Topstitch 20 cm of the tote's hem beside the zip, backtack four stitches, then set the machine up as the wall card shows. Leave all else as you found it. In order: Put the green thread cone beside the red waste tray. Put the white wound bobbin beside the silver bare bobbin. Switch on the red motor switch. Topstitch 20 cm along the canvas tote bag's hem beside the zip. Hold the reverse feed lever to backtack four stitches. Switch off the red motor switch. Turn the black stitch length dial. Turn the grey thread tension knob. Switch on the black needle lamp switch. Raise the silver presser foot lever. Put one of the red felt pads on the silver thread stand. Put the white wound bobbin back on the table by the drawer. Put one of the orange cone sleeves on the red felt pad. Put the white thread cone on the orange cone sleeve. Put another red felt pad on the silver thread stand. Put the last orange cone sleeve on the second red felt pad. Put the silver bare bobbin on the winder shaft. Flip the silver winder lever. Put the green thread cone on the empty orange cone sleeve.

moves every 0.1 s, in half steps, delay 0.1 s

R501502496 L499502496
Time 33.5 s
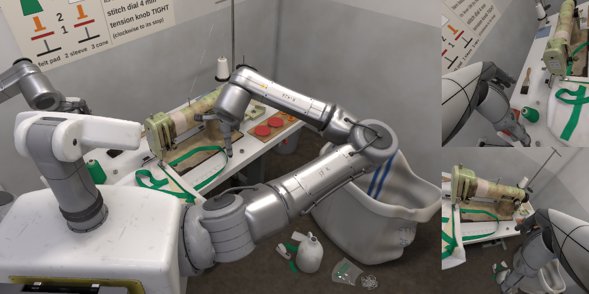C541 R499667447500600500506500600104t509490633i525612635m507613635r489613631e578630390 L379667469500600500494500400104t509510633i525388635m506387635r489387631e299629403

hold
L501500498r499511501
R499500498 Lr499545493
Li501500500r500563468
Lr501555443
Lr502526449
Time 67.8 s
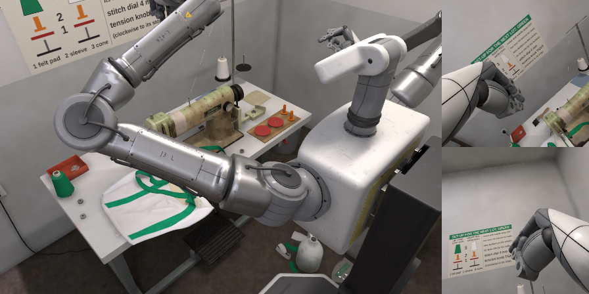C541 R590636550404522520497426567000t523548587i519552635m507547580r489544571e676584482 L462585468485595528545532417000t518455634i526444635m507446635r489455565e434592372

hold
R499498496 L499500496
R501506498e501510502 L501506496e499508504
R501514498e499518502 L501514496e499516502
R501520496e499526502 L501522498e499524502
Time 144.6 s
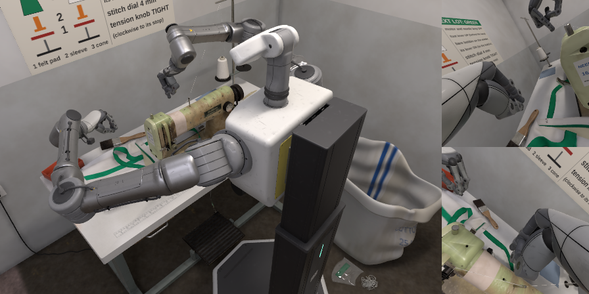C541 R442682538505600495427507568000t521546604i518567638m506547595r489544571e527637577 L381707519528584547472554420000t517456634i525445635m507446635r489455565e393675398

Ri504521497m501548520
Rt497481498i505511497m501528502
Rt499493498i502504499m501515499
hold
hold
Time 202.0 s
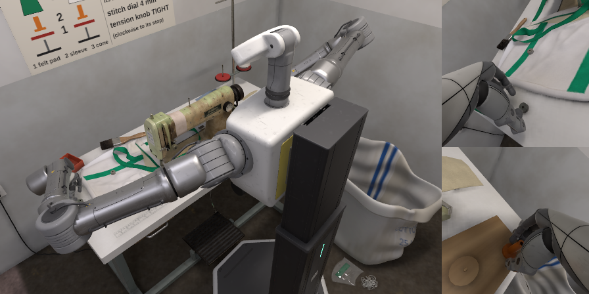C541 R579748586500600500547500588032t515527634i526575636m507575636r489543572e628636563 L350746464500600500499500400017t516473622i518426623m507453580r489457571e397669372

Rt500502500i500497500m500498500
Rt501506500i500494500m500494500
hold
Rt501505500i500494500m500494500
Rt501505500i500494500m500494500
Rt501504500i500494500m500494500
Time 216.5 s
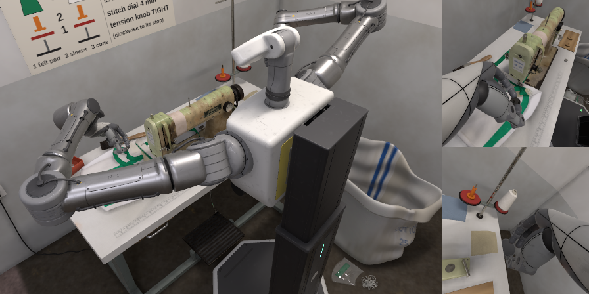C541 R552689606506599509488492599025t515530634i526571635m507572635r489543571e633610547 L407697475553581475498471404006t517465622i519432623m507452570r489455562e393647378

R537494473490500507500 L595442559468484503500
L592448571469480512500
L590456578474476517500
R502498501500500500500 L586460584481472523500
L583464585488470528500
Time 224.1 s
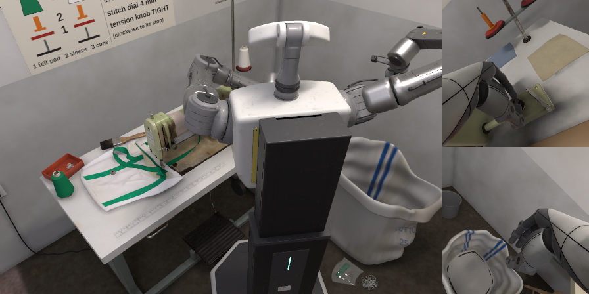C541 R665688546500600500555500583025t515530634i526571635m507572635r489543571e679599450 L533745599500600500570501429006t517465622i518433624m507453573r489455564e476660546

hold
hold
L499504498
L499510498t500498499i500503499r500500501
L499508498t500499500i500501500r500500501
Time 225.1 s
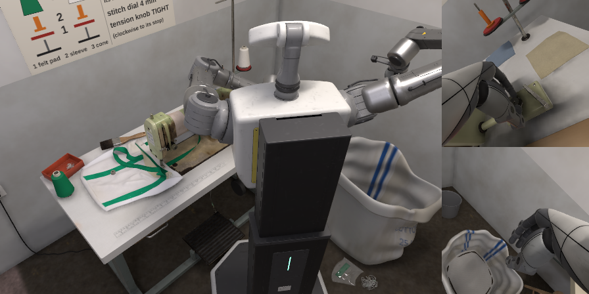C541 R665688546500600500555500583025t515530634i526571635m507572635r489543571e679599450 L533747599500600500570501429008t517466622i518431624m507453573r489455564e476662546

L498498499t499504500i499496500
Lm500500502r500500502
Lm500500504r500501504
Lm500500505r500501505
Lm500500505r500501505
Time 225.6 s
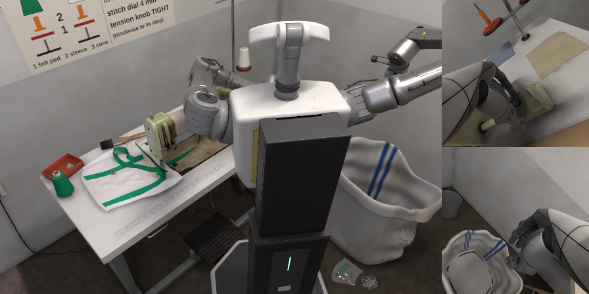C541 R665688546500600500555500583025t515530634i526571635m507572635r489543571e679599450 L533747599500600500570501429014t516470622i517427624m507453574r489456565e476662546

hold
L499498498i500501499
hold
L499496498
L499480498
L502464499
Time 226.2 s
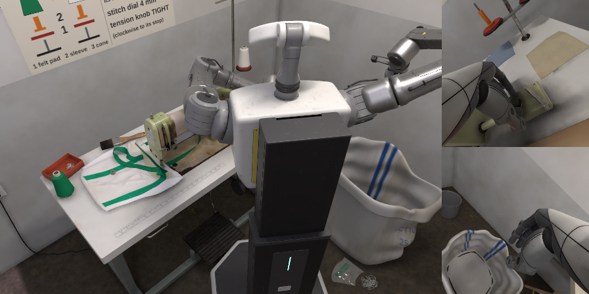C541 R665688546500600500555500583025t515530634i526571635m507572635r489543571e679599450 L533747599500600500570501429014t516471622i518428623m507453580r489457571e476662546

L526466505e526480503
L550478513e556492502
L572490519e580508498
L575500520e588516492
L555516512
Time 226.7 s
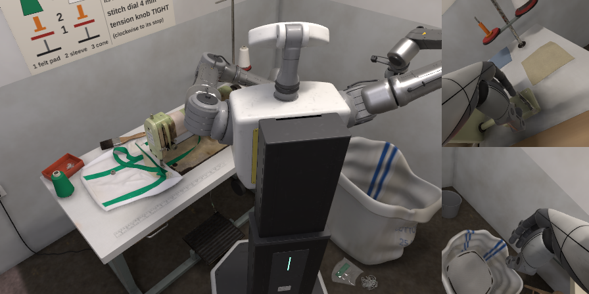C541 R665688546500600500555500583025t515530634i526571635m507572635r489543571e679600450 L543741601500600500570500429014t516471622i518428623m507453580r489457571e486659547

L526528503
L501526490
L489514480
L487506473
L487500473
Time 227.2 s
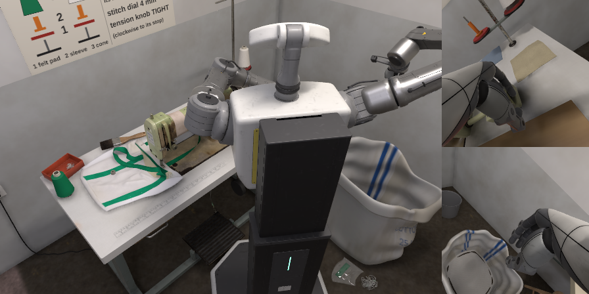C541 R665688546500600500555500583025t515530634i526571635m507572635r489543571e679600450 L551746602500600500570500429014t516471622i518428623m507453580r489457571e494664545

L486498475
L484498477
L481498478
L482498482
L493490490e499490502
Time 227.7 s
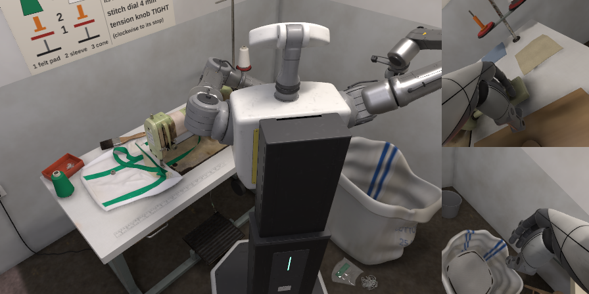C541 R665688546499600500555500583025t515530634i526571635m507572635r489543571e679600450 L547747596500600501570501428014t516471622i518428623m507453580r489457571e487663546

L501482496i499498501
L508466500
L512454501
L512442501
L510440503
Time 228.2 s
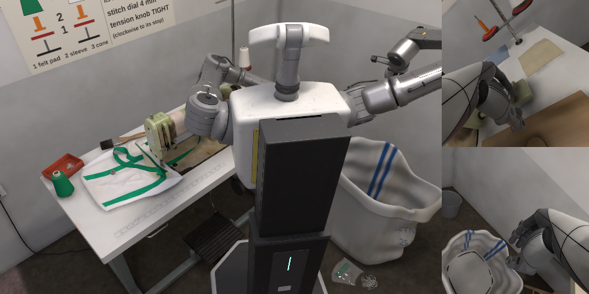C541 R665688546500600500555500583025t515530634i526571635m507572635r489543571e679600450 L548741595500600501570501429014t516471622i518428624m507453580r489457571e487659547

L506462500e510476503
hold
L499496498
hold
hold
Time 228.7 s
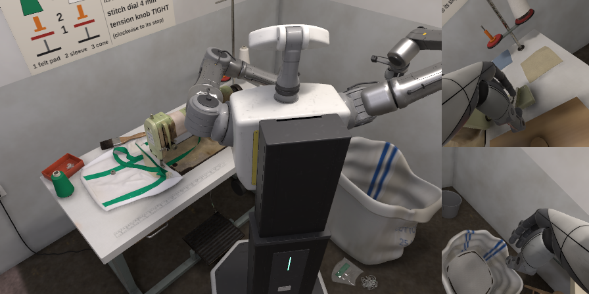C541 R665688546500600500555500583025t515530634i526571635m507572635r489543571e679601449 L550732595500600501570501429014t516471622i518428624m507453580r489457571e488653547

hold
Lt500501501i500498502m500500502
Lt498507506i499490508m499499510
Lt496521512i501477512m498486536
Lt494533510i506468509m499454551
Lt495530504i506473502m498440542
Li506488500m501455520
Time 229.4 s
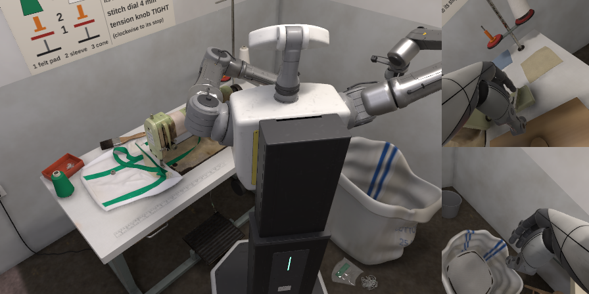C541 R665688546500600500555500583025t515530634i526571635m507572635r489543571e679601449 L550732595500600500570500429052t512490634i519404636m505440616r489457571e488653547

Li504493499m502476502
Lt499504499m502489499
hold
Lm500496500
hold
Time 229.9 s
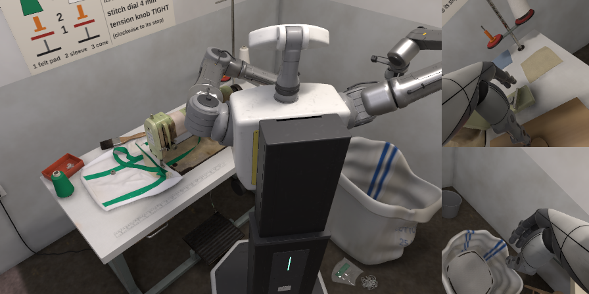C541 R665688546500600500555500583025t515530634i526571635m507572635r489543571e679601449 L550732595500600500570501429104t509509633i525389635m507388635r489457571e488653547

L486472506t501494501i500502500m500505500
L463426518502504499500t502490501i500505500m500509500
L436400527503506497500t502488501i500508500m500512501
L413408533503506497500t502489500i500505498m500511500e420434497
L398424535502504499500t501496500i500503498m500505500
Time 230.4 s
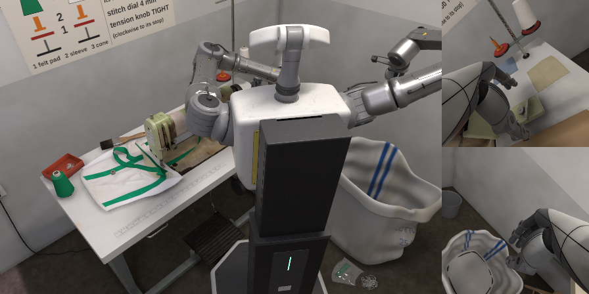C541 R665688546499600500555500583025t515530634i526571635m507572635r489543571e679601449 L545722598500600502569501427091t510502634i525396637m507394635r489457571e479646548

L390434534502504499500t501496500i500504499m500505500
L385444531502506499500
L380450525502506499500t500498500i500501500m500501500e402470471
L375458515502504499500t500493500i500502500m500503500r500499498e401468462
L371464506502504499500t500500499m500501500r500500501
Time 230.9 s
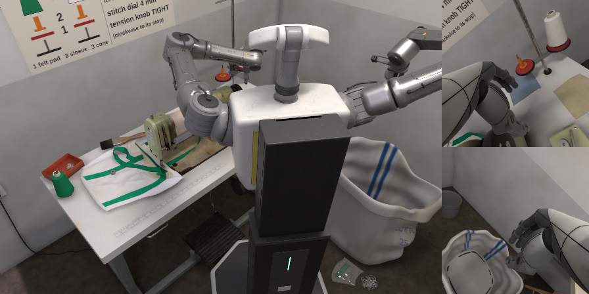C541 R665688546499600500555500583025t515530634i526571635m507572635r489543571e679601449 L513702609503600505564502424074t511494634i525403636m507404635r489457571e452633542

L370472495502506499500t500497500m500502500r500500501
L370476489502506499500t499503500m500499500e399486439
L370480481502504499500e403486432
L371482471502504499500e407486425
L374486459502504499500
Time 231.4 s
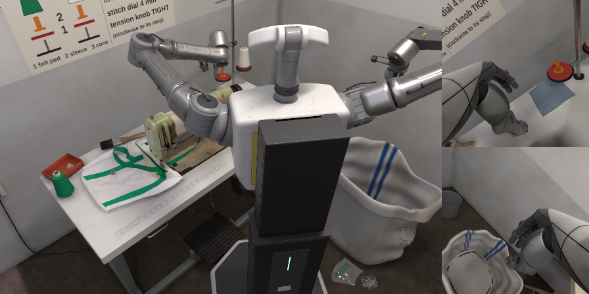C541 R665688546499600500555500583025t515530634i526571635m507572635r489543571e679601449 L482695608504600507561503421071t512492634i525404636m507405635r489457571e423628527

L375492451502506499500
L378494446502506499500
L381496438502504501500e432490399
L384498433502504501500
L390500426502506501500
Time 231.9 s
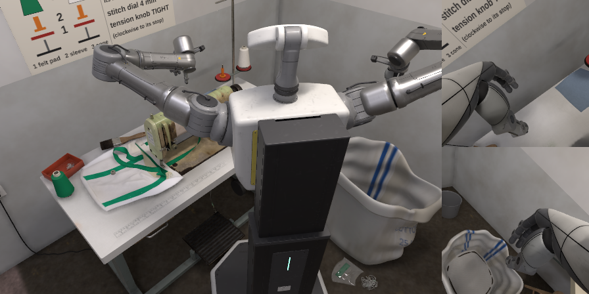C541 R665688546499600500555500583025t515530634i526571635m507572635r489543571e679601449 L448693596505599510557505418073t511493634i525404636m507404635r489457571e400626500

L394504421502506501500
L395506417502506501500
L398506414
L401506412500504500500
L404508409502506501500
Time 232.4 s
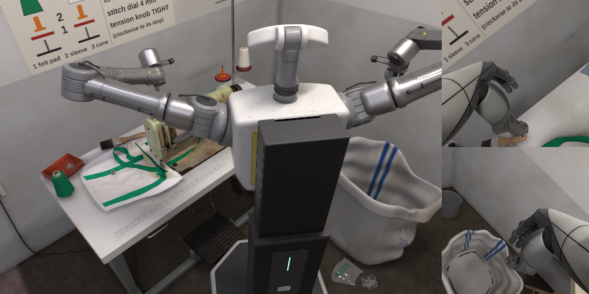C541 R665688546499600500555500583025t515530634i526571635m507572635r489543571e679601450 L418694576505599511552507415073t511493634i525404636m507404635r489457571e388624467

L406510408502506501500
L409510405502506501500
L409510405501506502500
L412510403501504502500e521486406
L414512402501504502500
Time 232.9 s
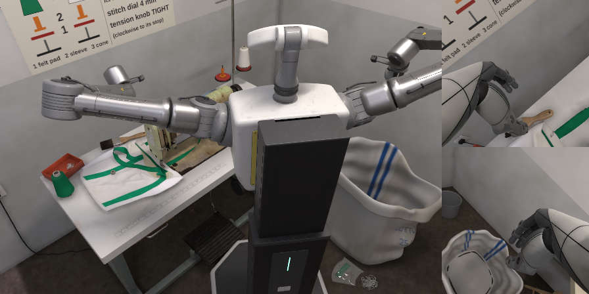C541 R665688546500600500555500583025t515530634i526571635m507572635r489543571e679601450 L390697549504599513547510412073t511493634i525404636m507404635r489457571e390619436

L415512400501506502500
L415514398499506502500
L415514398499506502500
L417516399501504504500
L420518397501504504500
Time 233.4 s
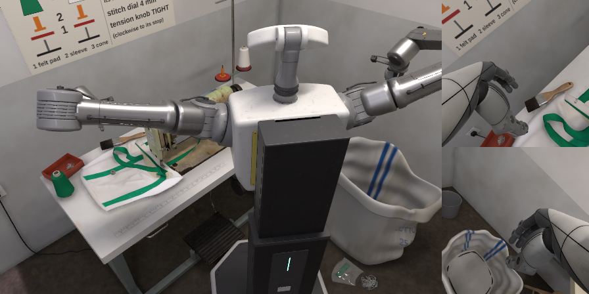C541 R665688546500600500555500583025t515530634i526571635m507572635r489543571e679601450 L367701522503599514542511410073t511493634i525404636m507404635r489457571e397613417

L420520397499506504500
L420520397498506506500
L424526398498506506500
L425532401499504504500
L428540406499504504500
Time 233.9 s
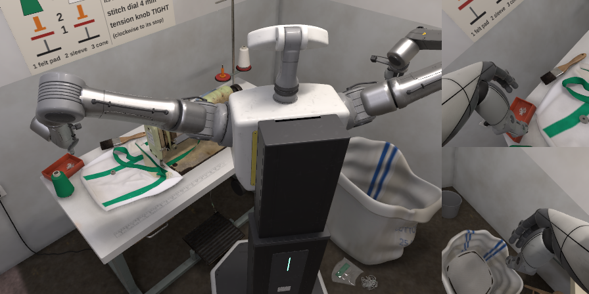C541 R665688546500600500555500583025t515530634i526571635m507572635r489543571e679601450 L345707494499599514536513408073t511493634i525404636m507404635r489457571e401605417

L441550422500504506500
L463560449
L481550473499502504500
L493524490
hold
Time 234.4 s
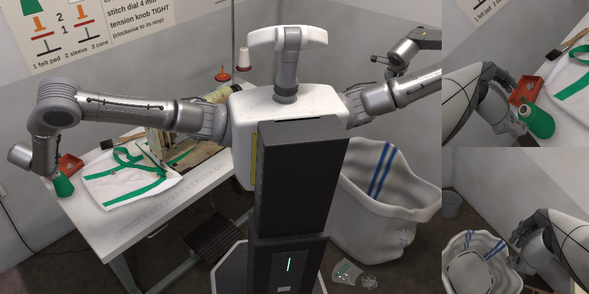C541 R665688546500600500555500583025t515530634i526571635m507572635r489543571e679601450 L331719477496599514533515407073t511493634i525404636m507404635r489457571e395612423

hold
hold
hold
hold
L504500501
hold
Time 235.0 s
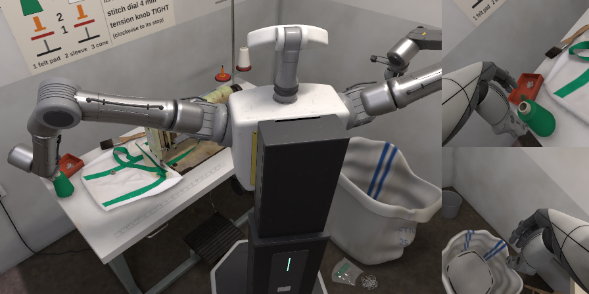C541 R665688546500600500555500583025t515530634i526571635m507572635r489543571e679601450 L331721477495599514532514406073t511493634i525404636m507404635r489457571e395613423

hold
hold
L503520497
L506544495
L505552497e481522536
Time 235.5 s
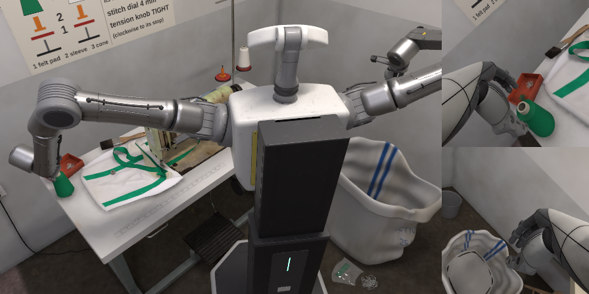C541 R665688546500600500555500583025t515530634i526571635m507572635r489543571e679601450 L331723477495599514532514406073t511493634i525404636m507404635r489457571e395614424

L502546499e482520541
L501534498
L501520498
L502508499
hold
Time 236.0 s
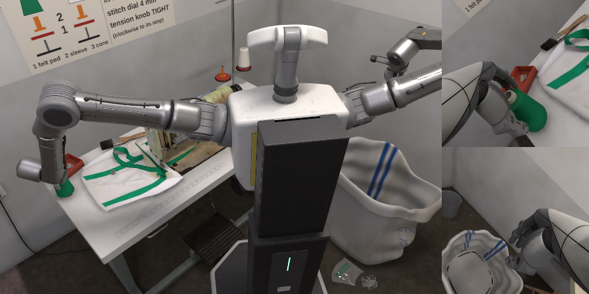C541 R665688546500600500555500583025t515530634i526571635m507572635r489543571e679601450 L331734477495599514532514406073t511493634i525404636m507404635r489457571e390619432

hold
Lt500499500i500501500m500502500
Lt501495500i500504500m500505500
Lt501492500i500508500m500509500
Lt502490500i501510500m500510500
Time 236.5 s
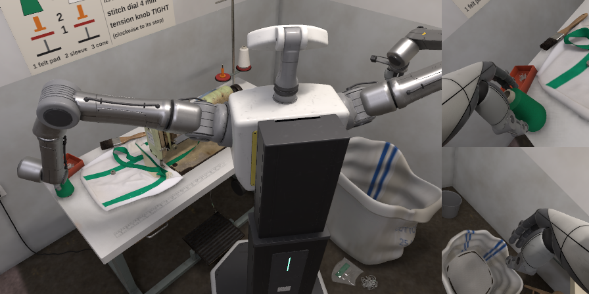C541 R665688546500600500555500583025t515530634i526571635m507572635r489543571e679601450 L331734477495599513532514406067t512491634i525406636m507408635r489457571e390619432

Lt502490500i501511500m500510500
Lt501497500i500505500m500505500
Lt500503500i500505500m500501500
Lt500497499i499502499m500502499
Lt501490499i499504500m500505499r500500497
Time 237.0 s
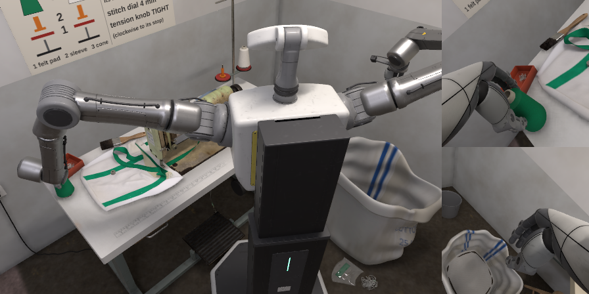C541 R665688546500600500555500583025t515530634i526571635m507572635r489543571e679601450 L332734477495599514532514406053t513485634i526417636m507416636r489457571e390619432

Lt501485498i499506499m500507498
Lt501486498r500500497
Lt501485498i500509498m500509498r500500497
L501498498t501486499r500500497
Lt500486498i499508499r500500497
Lt501485498r500499497
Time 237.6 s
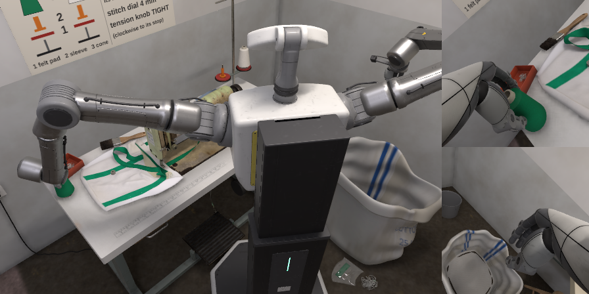C541 R665688546500600500555500583025t515530634i526571635m507572635r489543571e679601450 L332734477495599513532514406049t513483634i526418635m507418635r489456567e390619432

Lt501484498m500507499r500499497
Lt501484498r500499497
Lt501485498r500499497
Lt500485498m500508498
L501490498t500485498r500499499e505498483
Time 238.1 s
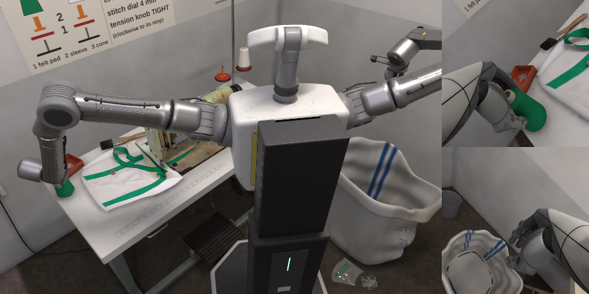C541 R665688546500600500555500583025t515530634i526571635m507572635r489543571e679601450 L331734477495599513532514406049t513483634i526418635m507418636r489455562e390619432

L502470499t500485498r500499499e511488468
L511450512t500485498e520474460
L532434534497498503500t500485498
L545438553494496505500t500485498
L544456550t500485498
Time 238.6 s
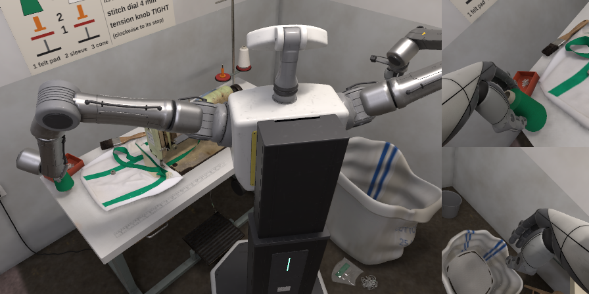C541 R664688546500600500555500583025t515530634i526571635m507572635r489543571e679601450 L333727479495599513533514406049t513484634i526418635m507418635r489454560e395614423

L535474544498498501500t500485498
L532480541498498501500t500485498
L534480541498500501500t500485498
L544478548498500501500t500485498e508568436
L557474567497498503500t500485498e501564461
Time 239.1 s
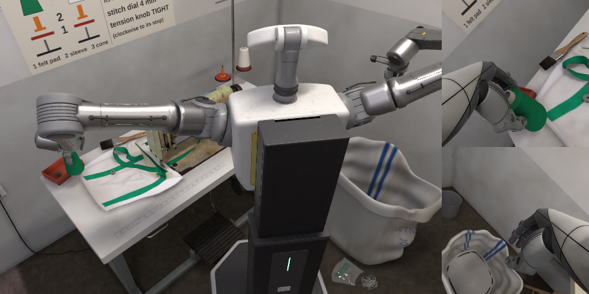C541 R665688546500600500555500583025t515530634i526571635m507572635r489543571e679601450 L344718493492599508535511407049t513484634i526418635m507418635r489454560e399617410

L566468582497496503500t500485498
L571464592497496503500t500485498e483520524
L578464598498498501500t500485498e475500549
L583466601498498501500t500485498e471492562
L583466599t500485498e472482581
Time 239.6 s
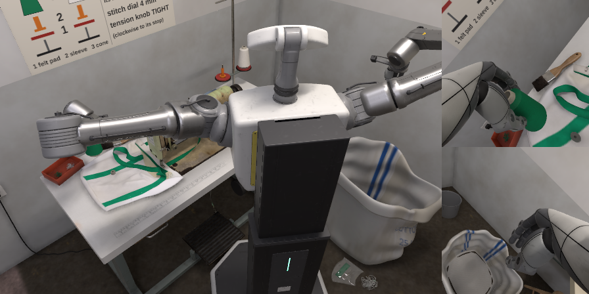C541 R665688546500600500555500583025t515530634i526571635m507572635r489543571e679601450 L361710515489599504537508408049t513484634i526418635m507418635r489454560e396627411

L583466599499498502500t500485498e474478588
L584470598t500485498
L582468597500498500500t500485498
L582468597500498500500t500485498
L584470598502498501500t500485498
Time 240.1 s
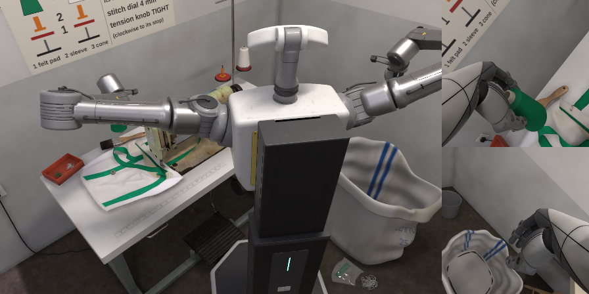C541 R665688546500600500555500583025t515530634i526571635m507572635r489543571e679601450 L384702542488599503539507408049t513484634i526418635m507418635r489454560e389623434

L584470598502498501500t500485498
L584470598t500485498e508480621
L584470598502498501500t500485498
L584470596504498499500t500485498
L585472594t500485498
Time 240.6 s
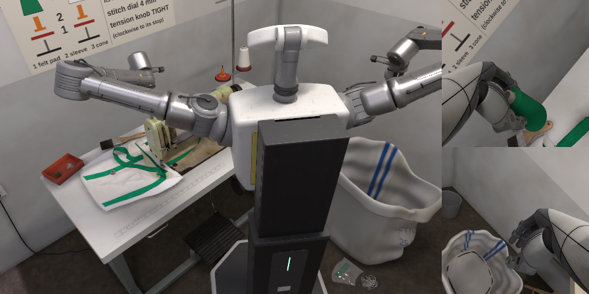C541 R665688546500600500555500583025t515530634i526571635m507572635r489543571e679601450 L404695567488599503541508409049t513484634i526418635m507418635r489454560e390618466

L585470594502500499500t499485498e543482615
L587472594504500499500t499485498e552480613
L587472594504498499500t499485498m500507498
L587472594504498499500t499485498
L588474592505500497500t499485498
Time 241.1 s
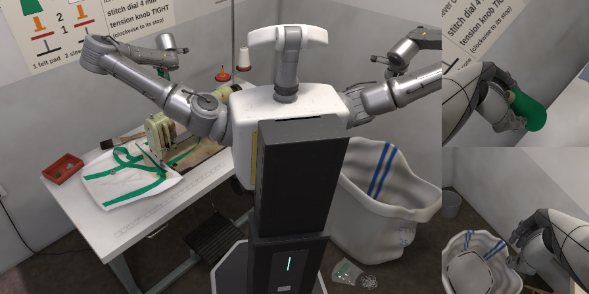C541 R665688546500600500555500583025t515530634i526571635m507572635r489543571e679601450 L427688594489599505543509410049t513484634i526418635m507418635r489454560e402614496

L588474590507500498500t499485498e575496593
L589474589t499485498e584496589
L591476589504500499500t499484498e589502587
L593476588507500498500t499484498e593508581
L595478582t499484497
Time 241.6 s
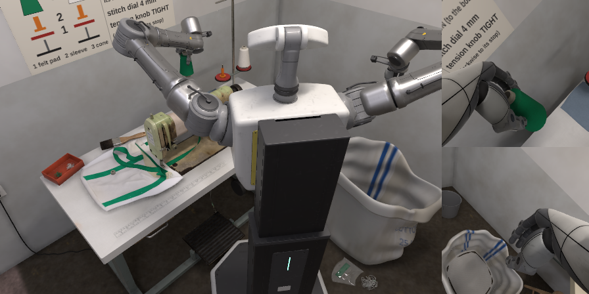C541 R665688546500600500555500583025t515530634i526571635m507572635r489543571e679601449 L452682620491599507544511411049t513484634i526419635m507418635r489454560e423613521

L601480575507500498500t499485497
L604484570t499485497
L608492565506498500500t499485498e619524558
L604504558t499485498i500507499
L580532548504500499500t499484498
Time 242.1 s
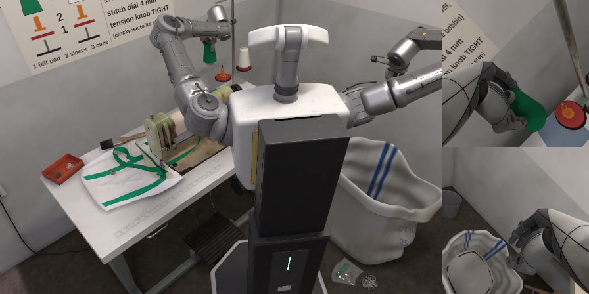C541 R665688546500600500555500583025t515530634i526571635m507572635r489543571e679601449 L483678643493599511545513412049t513484634i526419635m507418635r489454560e451617538

L546560536t499484498
L515572519504500499500t499484498
L497562503t499485498
L493536496t499485498e505522506
Lt499485498
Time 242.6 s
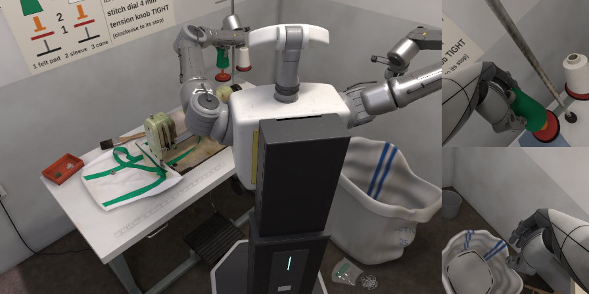C541 R665688546500600500555500583025t515530634i526571635m507572635r489543571e679601449 L496692652493599512545514412049t513484634i527419635m507418635r489454560e466630545

Lt499484498
Lt499484498
Lt499484498
Lt499485498
L493498496t499485498
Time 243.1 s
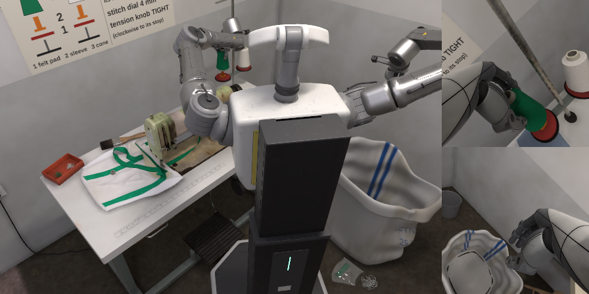C541 R665688546499600500555500583025t515530634i526571635m507572635r489543571e679601449 L496693652493599513545515412049t513484634i527419635m507418635r489454560e466630545

L491498495t499485498
Lt499484498
Lt499484498
L499496496t499484498
Lt499485498
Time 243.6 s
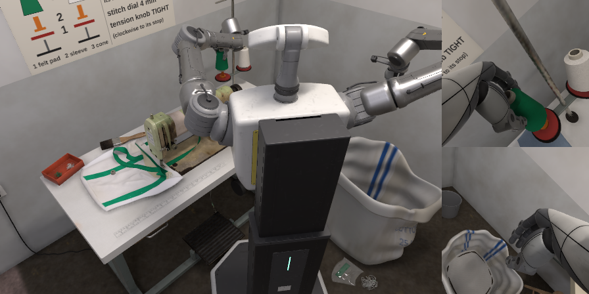C541 R665688546500600500555500583025t515530634i526571635m507572635r489543571e679601449 L495694652493599513545515412049t513484634i527419635m507418635r489454560e465630545

Lt499485498
L501498496t499484498
L505500497t499484498
L503502497t499484498
L499504496t499484497
L497506495t499484497
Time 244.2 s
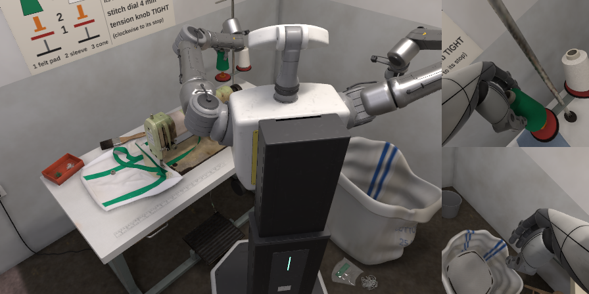C541 R665688546500600500555500583025t515530634i526571635m507572635r489543571e679601449 L496694651493599513545515412049t513484634i527419635m507418635r489454560e465631545

L497506497t499484498
L499504498t499485498i498507499
L499504498t499485498
Lt499484498
Lt499484498i499507499
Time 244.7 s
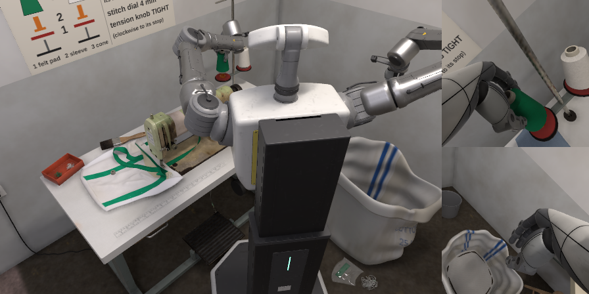C541 R665688546500600500555500583025t515530634i526571635m507572635r489543571e679601449 L496696651493599513545515412049t513484634i526419635m507418635r489454560e465632545

Lt499484498
Lt499484498
Lt499484498
Lt499484498
L501496496t499484497
Lt499484497
Lt499484497
Lt499485498
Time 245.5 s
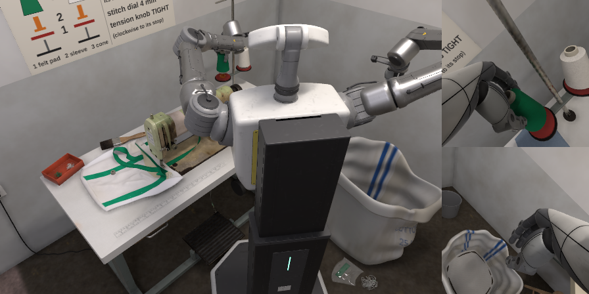C541 R665688546500600500555500583025t515530634i526571635m507572635r489543571e679601449 L496696651493599513545515412049t513484634i526419635m507418635r489454560e465632545

Lt499485498
Lt499485498
L499508496t499484498m500507499
L499530496t499484498
L499540498t499484498
L497532497t499485497
L499516496t499492499i500503500m500504499
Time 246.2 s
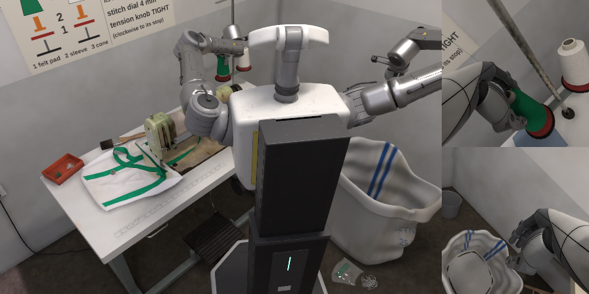C541 R665688546500600500555500583025t515530634i526571635m507572635r489543571e679601449 L496701651493599513545514412049t513484634i526418635m507418636r489454560e466636546

L499504496t500499500i500501500m500500499
Lt500501500i500499500m500499500
hold
Lt500501500i500499500m500499500
Lt500501500i500499500m500499500
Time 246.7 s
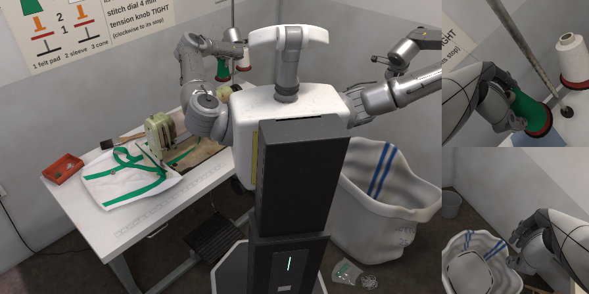C541 R665688546500600500555500583025t515530634i526571635m507572635r489543571e679601449 L496704651493599513545515412053t513485634i526417636m507416636r489454560e466637546

Lt499505500i500494500m500495500r500500501
Lt499506500i500491500m500492500r500502505
Lt499504500r500501506
Lr500501506
Lr500501506
